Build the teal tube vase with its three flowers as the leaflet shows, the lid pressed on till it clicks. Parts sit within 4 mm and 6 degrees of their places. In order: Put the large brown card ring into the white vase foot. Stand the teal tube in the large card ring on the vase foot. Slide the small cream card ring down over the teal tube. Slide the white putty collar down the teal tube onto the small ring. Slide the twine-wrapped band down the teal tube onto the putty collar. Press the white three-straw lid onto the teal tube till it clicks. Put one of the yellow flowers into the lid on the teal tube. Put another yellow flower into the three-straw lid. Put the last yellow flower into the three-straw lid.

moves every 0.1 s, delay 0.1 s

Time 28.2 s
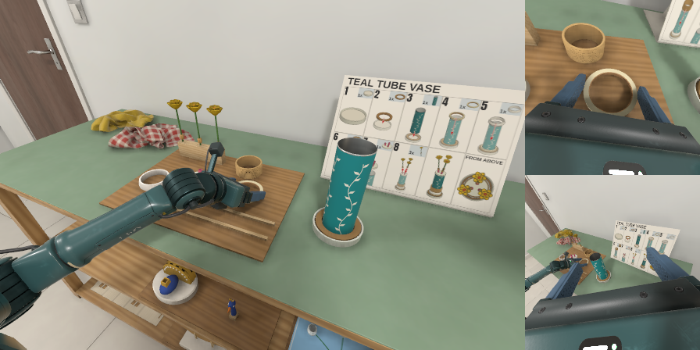C534 R594488283475528592596496528110e632534197 L494589372552551568579501439088e404581296 E514534

L523457488499515500500
L524454488500516500500
L525453488500516499500
L524454487499515499500
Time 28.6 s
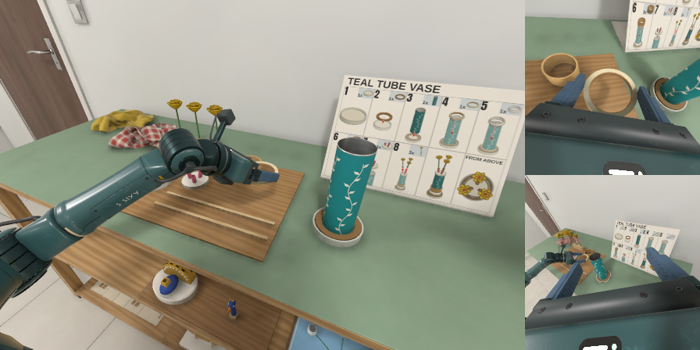C534 R594488283475528593596496528110e632534197 L504570366566552554563501422088e408572304 E514534

L525454486499514500500
L526454486500514500500
L528457484500515500500
L530459482500516500500
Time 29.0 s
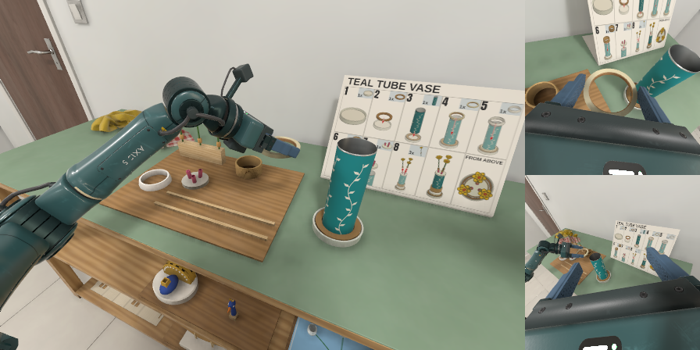C534 R594488283475528593596496528110e632534197 L515550360576552538545501411088e417564313 E514534

L535465479499517500500
L539474477499517500500
L541485475500516499500
L538495476500514499500
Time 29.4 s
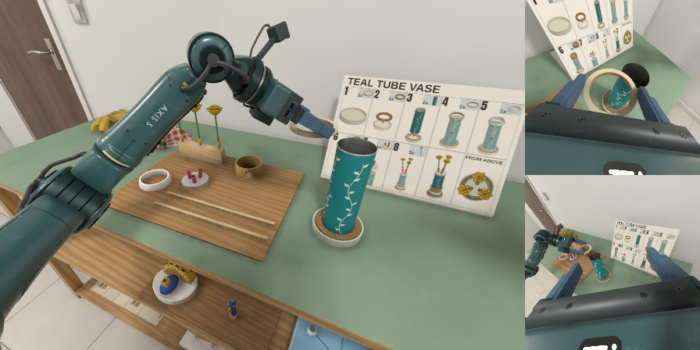C534 R594488283475528593596496528110e632534197 L532538349583553518521500402088e431557319 E514534

L528501481500511500500
L518503488500507500500
L509502494
hold
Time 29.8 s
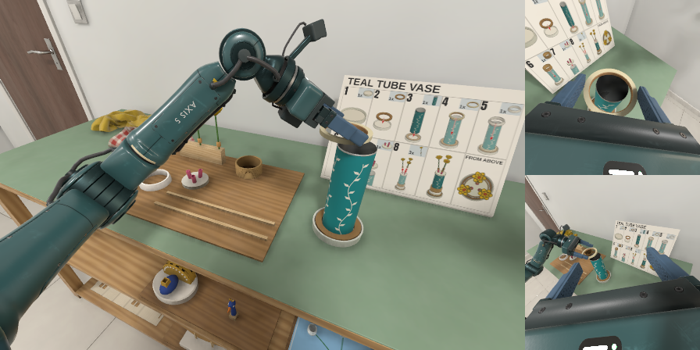C534 R594488283475528592596496528110e632534197 L541539343584553508509500400088e438557320 E514534

L500500500500500500500
hold
L501501500
L507505500501500500500
L513510500
L513512499501500500500
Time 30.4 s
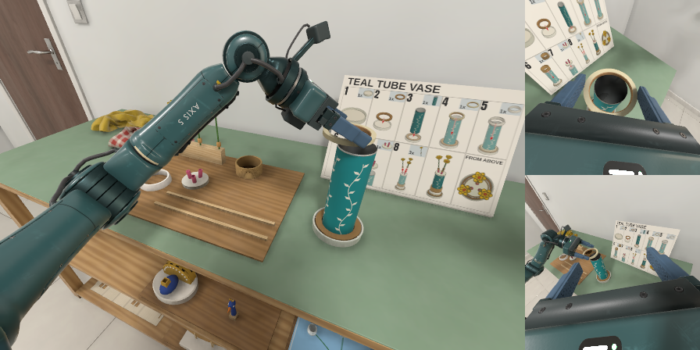C534 R594488283475528592596496528110e632534197 L543541343584553508509501400088e440558320 E514534

L509511499502500499500
L504510500
L502510500500500500500
L500507500
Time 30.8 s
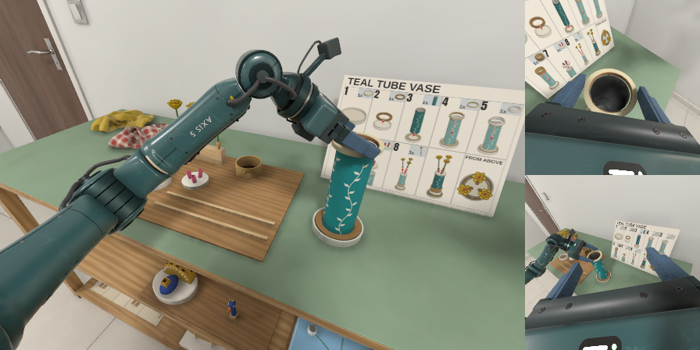C534 R594488283475528592596496528110e632534197 L546545343585552509509502400088e441560319 E514534

hold
hold
hold
L500509500
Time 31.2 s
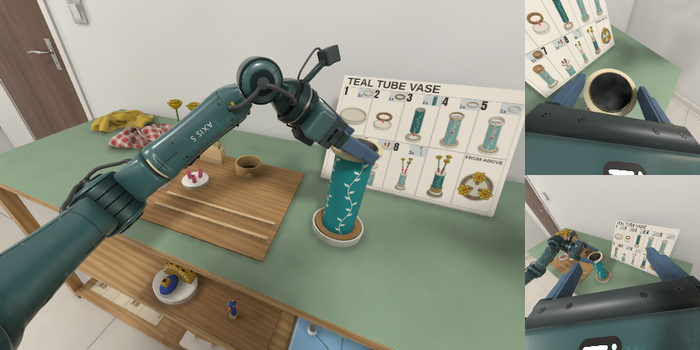C534 R594488283475528592596496528110e632534197 L546546343585552509509502400088e441561319 E514534

L500520500
L500534500
L500544500
L500552500
